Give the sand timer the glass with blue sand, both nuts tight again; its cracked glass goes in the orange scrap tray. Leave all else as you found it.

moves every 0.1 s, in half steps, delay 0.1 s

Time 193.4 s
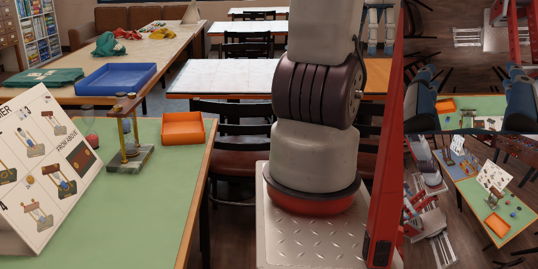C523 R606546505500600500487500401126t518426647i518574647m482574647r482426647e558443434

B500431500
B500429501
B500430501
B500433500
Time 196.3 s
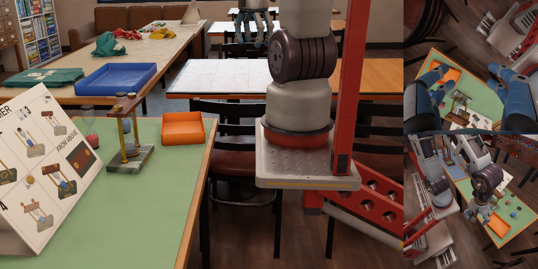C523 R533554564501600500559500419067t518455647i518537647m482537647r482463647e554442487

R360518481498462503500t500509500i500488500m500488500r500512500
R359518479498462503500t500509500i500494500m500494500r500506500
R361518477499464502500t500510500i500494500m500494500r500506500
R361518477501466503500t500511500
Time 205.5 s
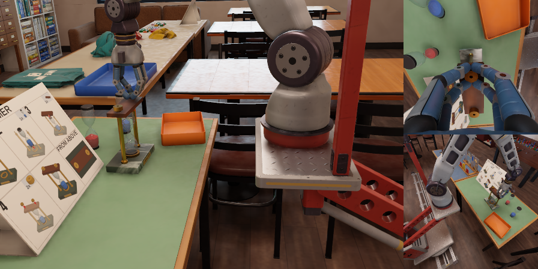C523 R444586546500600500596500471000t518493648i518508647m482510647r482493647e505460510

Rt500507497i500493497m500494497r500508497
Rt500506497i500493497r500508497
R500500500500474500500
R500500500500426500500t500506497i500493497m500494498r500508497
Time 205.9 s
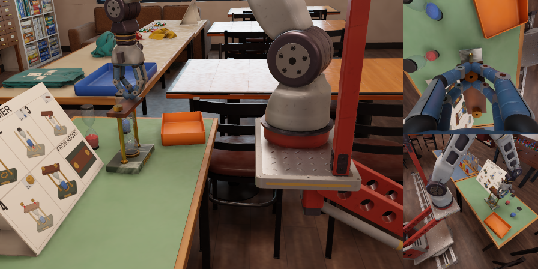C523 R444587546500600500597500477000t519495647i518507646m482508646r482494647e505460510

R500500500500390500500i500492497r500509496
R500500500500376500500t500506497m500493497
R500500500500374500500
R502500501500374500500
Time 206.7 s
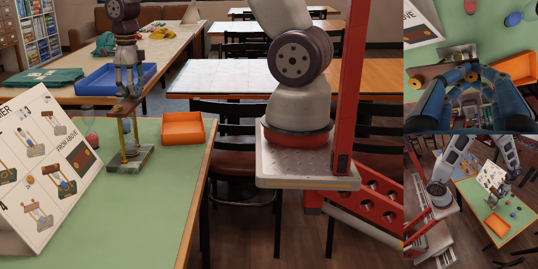C523 R445587545500600500508500600000t519495646i518507646m482507646r482494646e505460510

R500500500500374500500
R500500500500372500500
R500500500500372500500
R499500502500374500500
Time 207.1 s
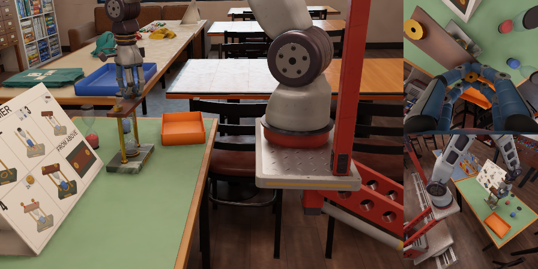C523 R445586545500600500427500568000t519495646i518508646m482507646r482494646e505460510

R499500502500374500500
R500500500500374500500
R500500500500374500500
R500500500500374500500
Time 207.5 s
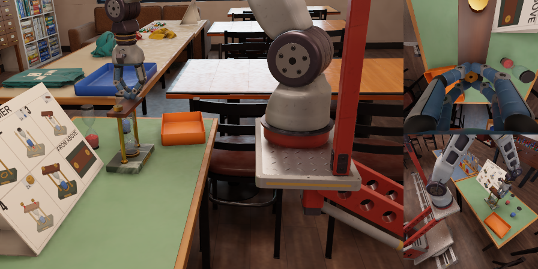C523 R445586546500600500401500486000t519495646i518508646m482507646r482494646e505460510

R500500500500374500500
R500500500500374500500
R500500500500374500500
R500500500500374500500
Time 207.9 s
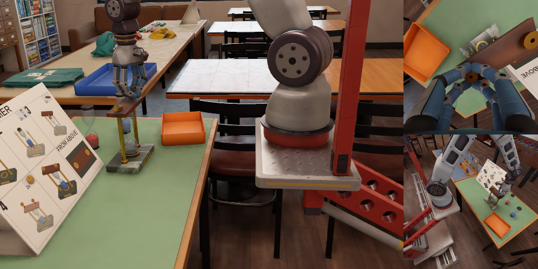C523 R445586546500600500449500414000t519495646i518508646m482507646r482494646e505460511

R500500500500374500500
R500500500500374500500
R500500500500374500500t499504498i500493497m500495498r500507497
R500500500500374500500t499498499i500500498m500501499r500500498
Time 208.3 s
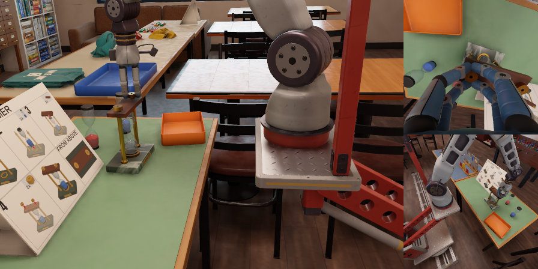C523 R445586546500600500536500407000t519495646i518508646m482507646r482494646e505460511

R501500498500400500500t499490500i500507500m500507501r500492500
R500500500500448500500t500489500i500509500m500509501r500489500
R500500500t500489501i500510502m500510502r500489501
Rt500495501i500505501m500505501
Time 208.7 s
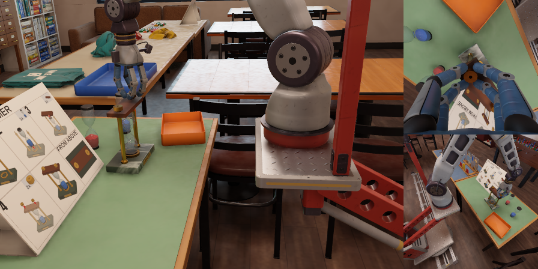C523 R445586546500600500573499432015t519484646i518515646m482515646r482485646e505460511

Rt500499500r500498500
R500500500500526500500
R500500500500574500500
R500500500500612500500
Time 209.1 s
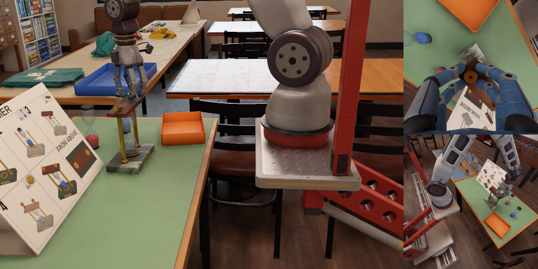C523 R445587546500600500556500417018t519483647i518517647m482517647r482482647e505460511

R500500500500624500500
R500500500500626500500
R500500500500626500500
R500500500500626500500
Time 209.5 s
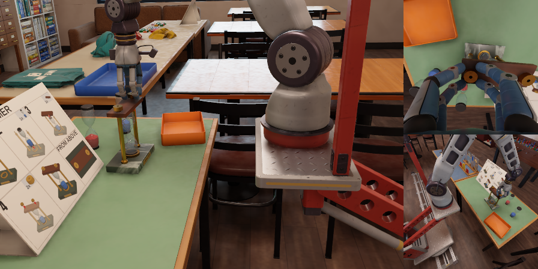C523 R445586546500600500470500404018t519483646i518517647m482517647r482483647e505460511

R500500500500626500500
R500500500500626500500
R500500500500626500500
R500500500500626500500
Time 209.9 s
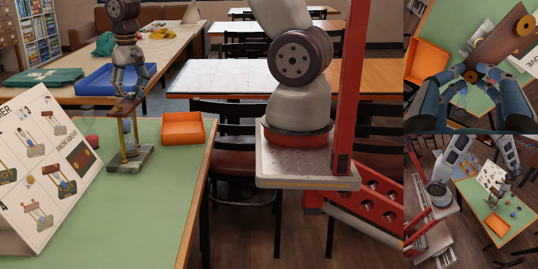C523 R445586546500600500407500464018t519483646i518517647m482517647r482483647e505460510

R500500500500626500500
R500500500500626500500
R500500500500626500500
R500500500500626500500
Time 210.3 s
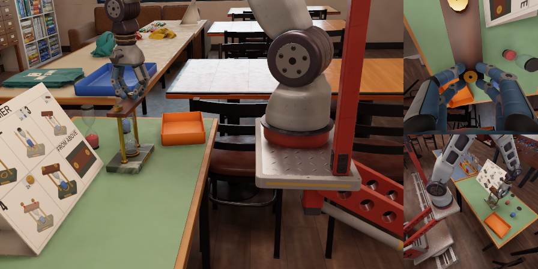C523 R445586546500600500413500550018t519483646i518517647m482517647r482483647e505460510

R500500500500626500500
R500500500500626500500
R500500500500626500500
R500500500500626500500
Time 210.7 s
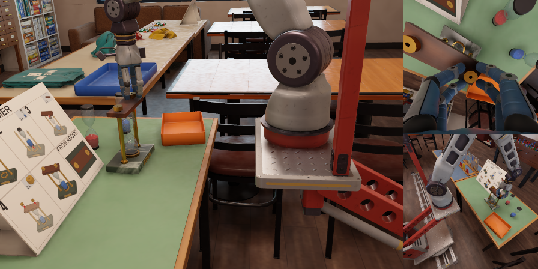C523 R445586546500600500485500599018t519483646i518517647m482517647r482483647e505460510

R500500500500626500500
R500500500500626500500t500503500i500496500m500496500r500503500
R500500500500626500500t500505500i500494500m500494500r500505500
R500500500502626501500
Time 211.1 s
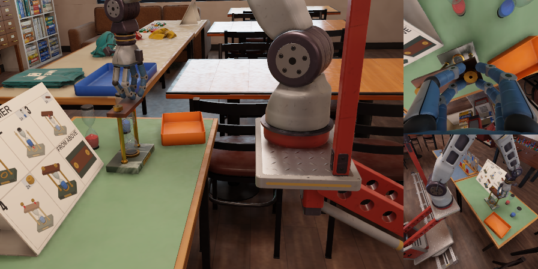C523 R445587546500600500568500573013t519486646i518515647m482515647r482485647e505460511

R500500500502626501500t500505500i500494500m500494500r500505500
R500500500500624500500t500505500i500494500m500494500r500505500
R500500500500624500500t500505500i500494500m500494500r500505500
R500500500500600500500t500505500i500494499m500494499r500505500
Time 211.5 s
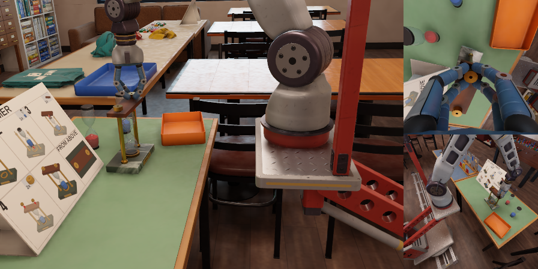C523 R445587546500600500600500493000t519491647i518508647m482509648r482490647e505460510

R500500500500552500500t500505500m500499499r500505500
R500500500t500502499i500496498m500495498r500503499
Rt500506497i500490496m500489496r500508496
R500500500500500500500t500505498i500491497m500490497r500507497
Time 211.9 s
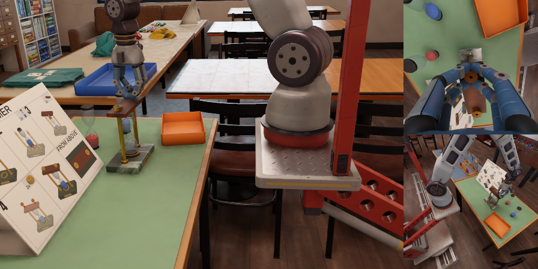C523 R445587546500600500596500471000t519493647i518506647m482507647r482493647e505460510

R500500500500474500500t500505498
R500500500500426500500
R500500500500388500500
R500500500500376500500i500491496m500492497
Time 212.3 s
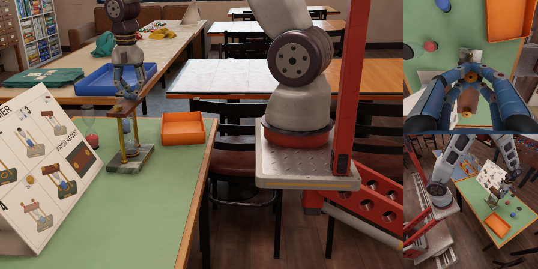C523 R445587546500600500599500515000t519494647i518506647m482505647r482493647e505460510

R500500500500374500500t500505498i500490496m500492496r500508497
R500500500500374500500t500506497i500489495m500491496r500509496
R500500500500374500500
R500500500500374500500m500491496
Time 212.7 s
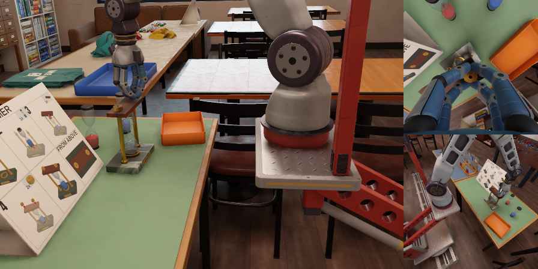C523 R445587546500600500551500586000t519495646i518504647m482505647r482493647e505460510

R500500500500374500500
R500500500500374500500
R500500500500374500500
R501500498500374500500
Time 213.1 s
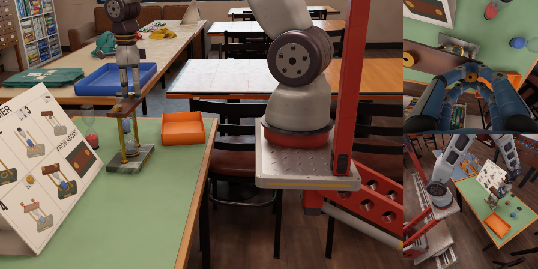C523 R445587546500600501464499593000t519497645i518504646m482502646r482495646e505460510

R501498498498374499500
R501500498498374499500t499503499
R500500500500374500500
R501500498500374500500
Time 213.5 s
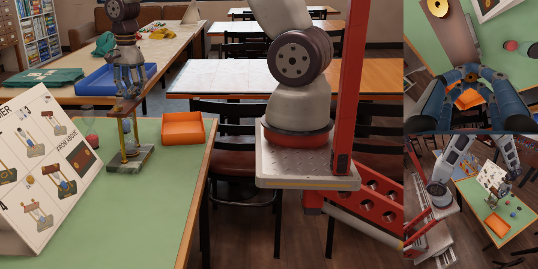C523 R444587546500600500405500530000t519497645i518504647m482502646r482495646e505460510

R501500498500374500500r500507497
R500500500500374500500
R502500501500374500500
R502500501500374500500
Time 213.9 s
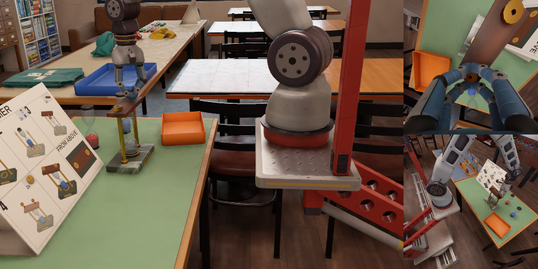C523 R444587546500600500417500445000t519497645i518504646m482502646r482495646e505460510

R500500500500374500500
R500500500500374500500
R500500500500372500500
R502500501502372501500
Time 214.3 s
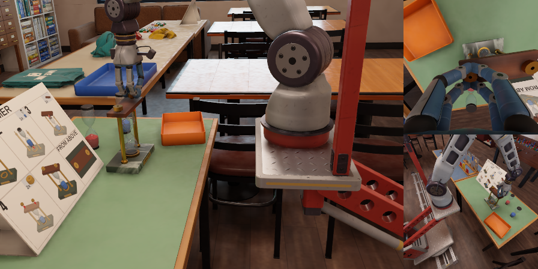C523 R445587545500600499492499400000t519497645i518504646m482502646r482495646e505460511

R502500501502374501500t499502499i500493497m500495497r500505498
R500500500500374500500t499495500i500501498m500503499r500498499
R499500502500400500500t499488501i500510500m500512500r500491500
R499500502500448500500t499487502i500513501m500514501r500488501
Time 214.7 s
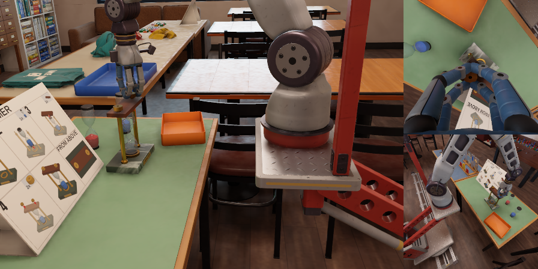C523 R445587546500600500569500427000t519493645i518506646m482505645r482493645e505460511

Rt500488502i500513501m500515502r500488502
Rt500495500i500509500m500512501r500493501
Ri500503500m500504500r500498500
R500500500502528501500m500499500
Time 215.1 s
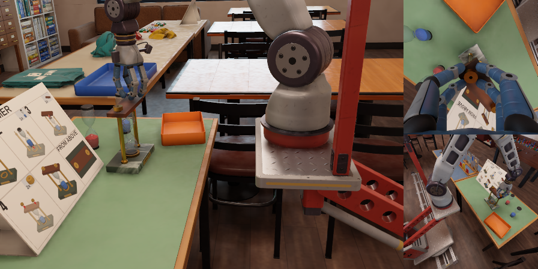C523 R445587546500600500573500432020t518482646i518518646m482520647r482482647e504460511

R500500500500574500500t500501500i500499500
R500500500500610500500
R500500500500624500500i500499500
R501500498500626500500
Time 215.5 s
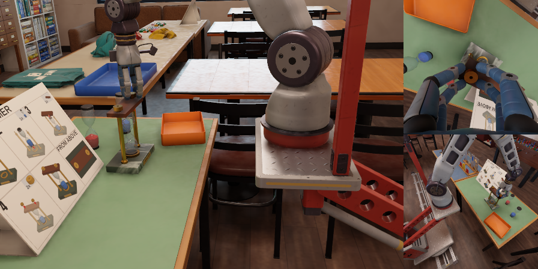C523 R445587546500600500515500401019t518483646i518518646m482517647r482483646e505460510

R500500500500626500500
R500500500500626500500
R500500500500626500500
R500500500500626500500
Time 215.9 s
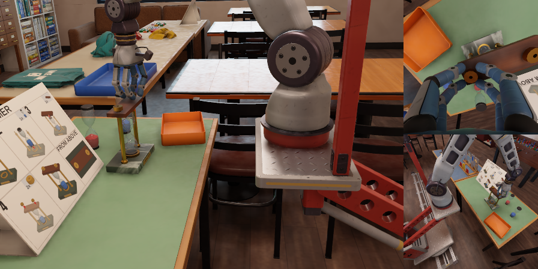C523 R445587546500600500432500427018t518483646i518517647m482517647r482483646e505460510

R500500500500626500500
R500500500500626500500
R500500500500626500500
R500500500500626500500
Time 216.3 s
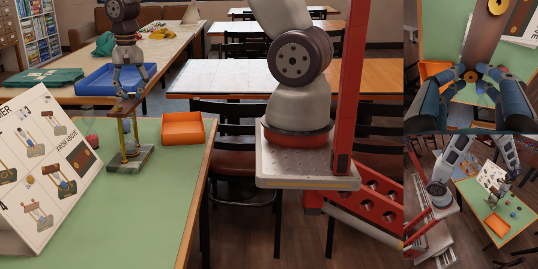C523 R445587546500600500400500507018t518483646i518517647m482517647r482483646e505460510

R500500500499626502500
R500500500499626502500
R500500500500626500500
R500500500500626500500
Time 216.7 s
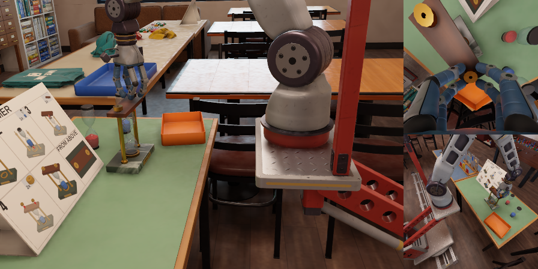C523 R445587546500600500444500583018t518483646i518517647m482517647r482483646e505460510

R500500500500626500500
R500500500500626500500
R500500500500626500500
R500500500500626500500t500503500i500497500m500496500r500503500
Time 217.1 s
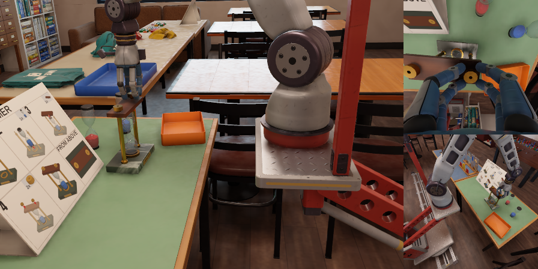C523 R445587546500600500529500596018t518483646i518517647m482517647r482483646e505460510

R500500500500626500500t500504500i500495500m500495500r500505500
R500500500500626500500t500504500i500495500m500495500
R500500500500626500500t500504500i500495500m500495500r500505500
R500500500500626500500t500504500i500495500m500495500r500505500
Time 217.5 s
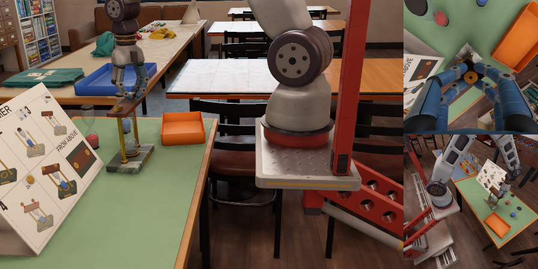C523 R445587546500600500593500537008t518488646i518512647m482512647r482487647e505460510

R500500500500626500500t500504500i500495500m500495500r500505500
R500500500500598500500t500504500i500495500m500494500r500505500
R500500500500552500500t500504500i500495500r500505500
Rt500501499i500498499m500496498r500502499
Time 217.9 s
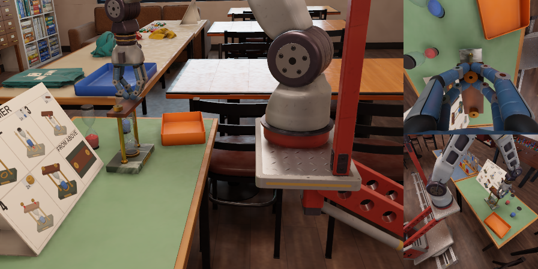C523 R445587546500600500596500471000t518492647i518507647m482508648r482493647e505460510

Rt500506497i500492496m500490495r500508496
R500500500t500507497i500490496m500488495r500509496
R500498500500472500500
R500498500500424500500
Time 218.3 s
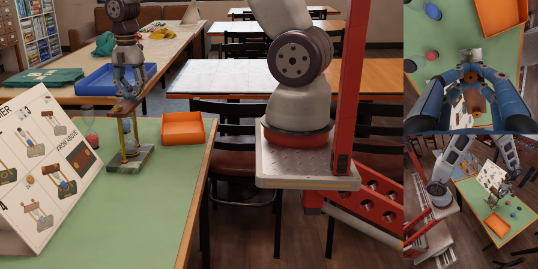C523 R445587546500600500597500477000t519493646i518506647m482506647r482493646e505460510

R500500500500390500500
R500500500500376500500i500492496m500492496
R500500500500374500500i500491496m500491496
R500500500500374500500
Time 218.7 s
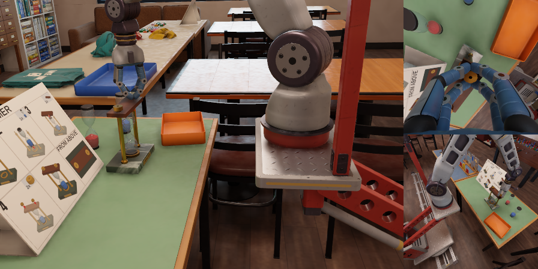C523 R445587546500600500583500556000t519493646i518506647m482506647r482493646e505460510

R500500500500374500500
R500500500500374500500
R500500500500374500500
R500500500500374500500
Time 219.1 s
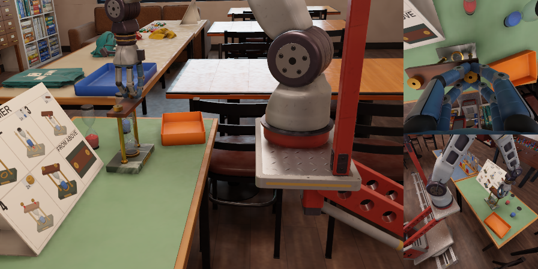C523 R445587546500600500508500600000t519493646i518506647m482506647r482493646e505460510

R500500500500374500500
R500500500500374500500
R500500500500374500500
R500500500500374500500
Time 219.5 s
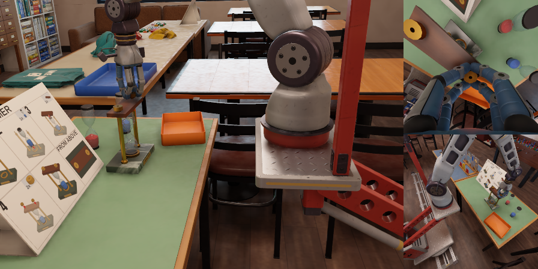C523 R445586546500600500427500569000t519493646i518506647m482506647r482493646e505460510

R500500500500374500500
R500500500500374500500
R500500500500374500500
R500500500500374500500
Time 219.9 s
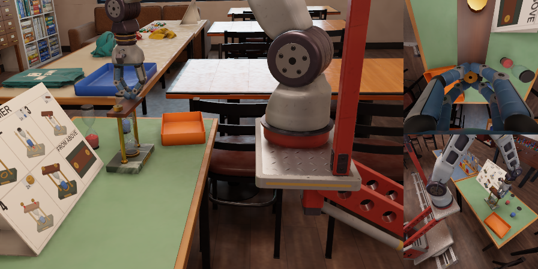C523 R444586546499600500401499486000t519493646i518506647m482506647r482493646e505460510

R500500500501374498500
R500500500501372498500
R500500500500372500500
R500500500500374500500
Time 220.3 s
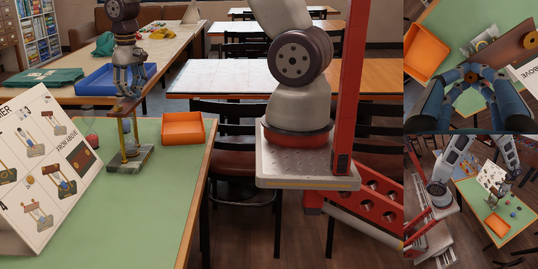C523 R445586546500600500450500414000t519494646i518506647m482506647r482493646e505460510

R500500500500374500500
R500500500500374500500
R500500500500374500500t500504498i500493497m500493496r500507497
R500500500500374500500t500498499i500500498m500500498r500500498
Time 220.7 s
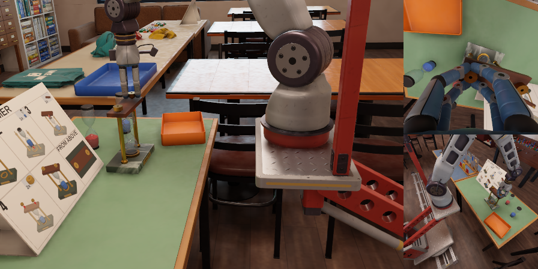C523 R445586545500600500536500407000t519494646i518506647m482506647r482493646e505460510

R500500500500400500500t500492501i500508500m500508500r500493500
R500500500500448500500t499490500i500511500m500511500r500490500
Rt499491501i500511501m500511501r500490501
Rt500496500i500507500r500494500
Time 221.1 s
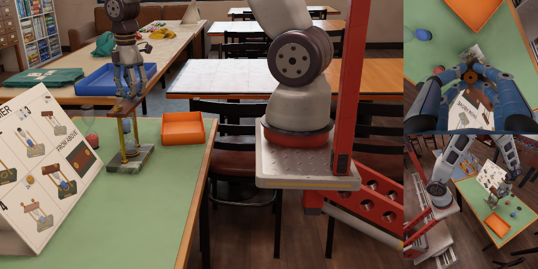C523 R445586545500600500573500432015t518484646i518515646m482515647r482485646e505460510

Rt500499500i500502500m500502500r500498500
R500500500500528500500t500498500i500502500m500503500r500497500
R500500500500574500500t500494500i500505500m500506500r500494500
R497500501500610500500t500492500i500507500m500507500r500492500
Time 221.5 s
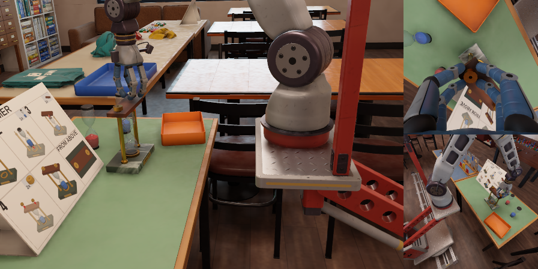C523 R445586545500600500556500417023t518481647i518519647m482519647r482481646e505460510

R494500501500622500500m500506500r500494500
R491500503500624500500
R490500508500626500500
R492500512500626500500
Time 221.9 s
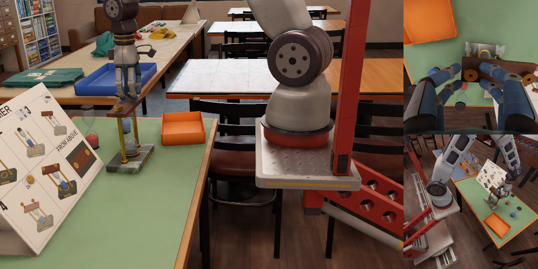C523 R443586546500600500471500404034t518475647i518525647m482525647r482475646e504460511

R498500513500624500500
R503500514500624500500
R508500517500626500500
R513500513500626500500
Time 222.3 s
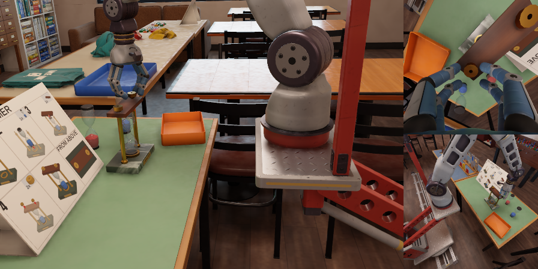C523 R443586549500600500407500462034t518475647i518525647m482525647r482475646e504461512

R515500506500624500500
R518498498500624500500
R519498494500626500500
R516498491500626500500
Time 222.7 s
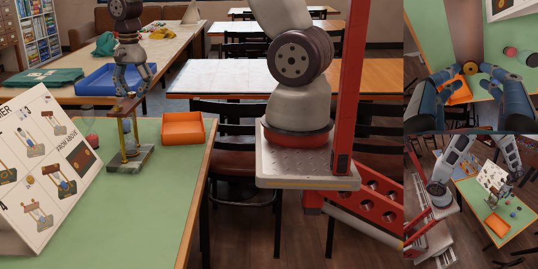C523 R447586549500600500412500548034t518475647i518525647m482525647r482475646e506460512

R512500486500624500500
R511500484500624500500
R507500483500624500500
R502500482500626500500
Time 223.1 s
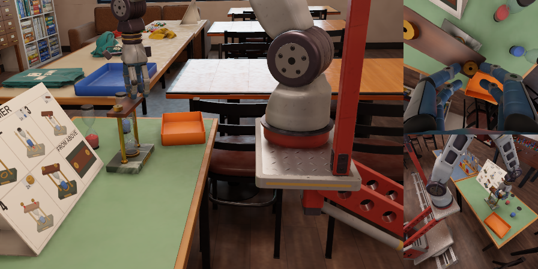C523 R449586546500600500482500598034t518475647i518525647m482525647r482475646e507458510

R496500481500626500500
R494498481500624500500
R490500483500624500500
R487500487500626500500t500503500i500497500m500496500r500503500
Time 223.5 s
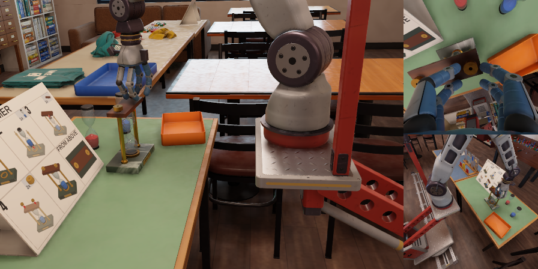C523 R448586543500600500565500576034t518475647i518525647m482525647r482475646e507458509

R485500490500626500500t500505500i500495500m500494500r500504500
R487498494500598500500r500504500
R492500497500550500500t500505500i500495500m500494500r500504500
Rt500505500i500495500m500495500r500504500
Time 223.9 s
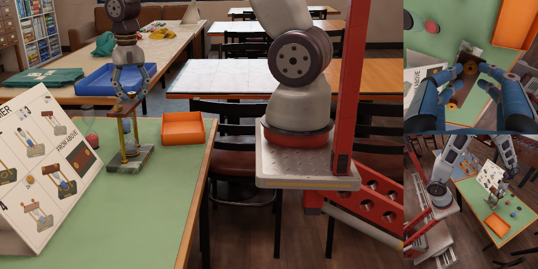C523 R445586541500600500598500520025t518480647i518520647m482519647r482479646e506458508

R500500500500502500500t501500500i500499500r500504500
Rt500502499i500497499m500498499r500501500
Rt500505498i500492497m500494497r500505498
R504500501500472500500
